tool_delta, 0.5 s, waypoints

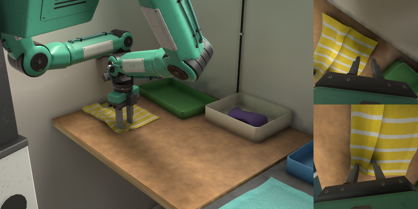R -121 621 1249, -1 100 -1, 59 1 81, 40. L -136 591 1439, 1 100 0, 48 -1 88, 34. Base. Camera 639, -1 41 91, 100 2 0

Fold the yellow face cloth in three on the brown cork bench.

R500494502500500500483 L500500500 B500500500
